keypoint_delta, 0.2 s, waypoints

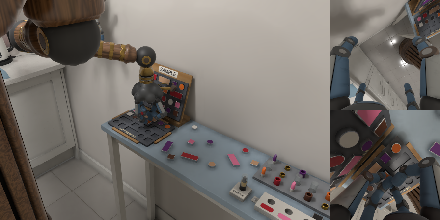R -72 670 1042, 1 100 0, -67 1 -75, 7, tips 0 -10 178, 34 0 132, 0 17 178, 17 0 149. L -385 381 1322, 0 100 0, 89 0 -46, 195, tips 0 110 179, 110 0 179, 0 -110 179, -110 0 179. Base. Camera 709, 0 52 86, 100 0 0

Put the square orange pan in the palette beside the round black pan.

R500506499495499495505499506t500506497i500500500m499492496r500500500 L500500500500500500499500500 B500500500
